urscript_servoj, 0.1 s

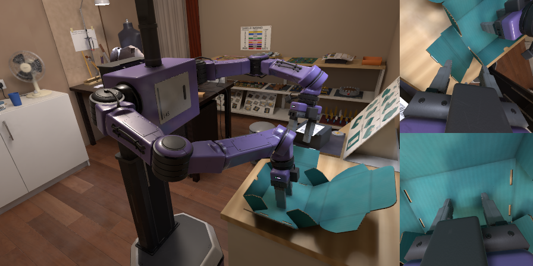R joints 76 17 89 78 -80 -95 93, 557 -27 17, 14 0 -99, -3 -100 0, 60. L joints 92 45 88 88 -43 -94 23, 549 150 151, -5 -35 -94, -71 -65 28, 58. Torso joints 722. Base. Camera 678 -673 573, -50 75 -44, 85 53 -7
servoj([1.3333, 0.2982, 1.5590, 1.3600, -1.4035, -1.6570, 1.6215]) # right
rq_move(93) # right
servoj([1.6064, 0.7800, 1.5439, 1.5319, -0.7576, -1.6353, 0.4089]) # left
rq_move(98) # left
set_torso([0.722])
set_base([0.000, 0.000, 0.0000])

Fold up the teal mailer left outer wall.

servoj([1.3269, 0.2971, 1.5561, 1.3519, -1.4132, -1.6461, 1.6140]) # right
rq_move(94) # right
servoj([1.6121, 0.6043, 1.5212, 1.3778, -0.7788, -1.7498, 0.2068]) # left
rq_move(84) # left
set_torso([0.720])
set_base([0.000, 0.000, -0.0002])
